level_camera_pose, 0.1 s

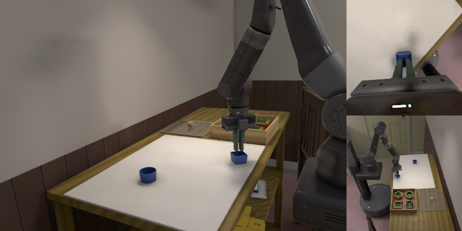R 216 358 922, 0 100 0, 98 0 18, 9. Base. Camera 1243, -1 24 97, 100 6 0
R554589480500600500598500518009 B500500500

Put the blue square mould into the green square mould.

R554591480500600500599500516010
